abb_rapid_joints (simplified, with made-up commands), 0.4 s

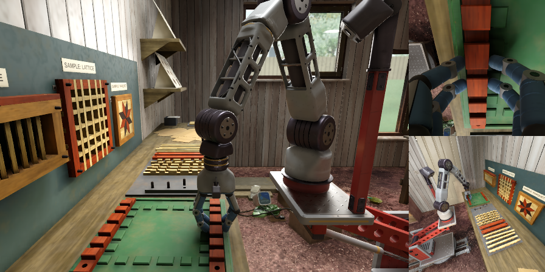R joints -39 24 124 0 32 39, 633 277 895, -1 -1 -100, 100 -1 -1, 29, tips 18 -22 147, 18 23 147, -18 23 147, -18 -22 147. Torso joints 395. Camera 657 808 1245, 1 -97 -23, -100 -1 0
MoveAbsJ [-38.8,24.4,123.6,0.0,32.4,39.2], v10, fine, tool0;
g_MoveTo 29.4;
Set_thumb [18.5,-22.0,147.0];
Set_index [18.4,23.4,146.9];
Set_middle [-18.4,23.1,146.5];
Set_ring [-18.4,-22.4,146.8];
Set_torso [394.9];

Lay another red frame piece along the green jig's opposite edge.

MoveAbsJ [-38.4,22.2,123.2,0.0,35.1,37.9], v50, fine, tool0;
g_MoveTo 36.0;
Set_thumb [18.5,-25.8,147.1];
Set_index [18.4,26.6,146.9];
Set_middle [-18.4,26.9,146.5];
Set_ring [-18.4,-26.2,146.8];
